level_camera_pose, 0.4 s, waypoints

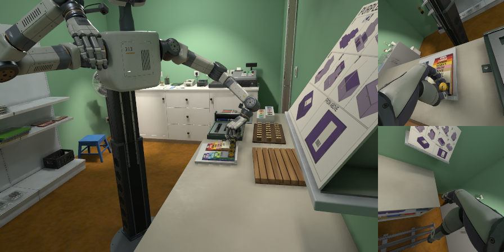R -283 35 776, 0 100 0, 64 0 -77, 96, tips 15 -12 123, 21 106 124, 4 106 125, -13 107 122, -28 104 102. L 227 505 1341, 0 100 0, 96 0 26, 18, tips 16 -30 124, 23 -64 125, 6 -62 125, -10 -40 59, -21 -40 54. Base. Camera 559, -1 29 96, 100 5 0
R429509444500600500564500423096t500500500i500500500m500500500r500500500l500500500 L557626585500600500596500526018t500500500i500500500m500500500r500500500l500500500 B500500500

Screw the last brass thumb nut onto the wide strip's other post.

L557626585500600500598500521003t499483495i499510497m499509496r500498496l499499497
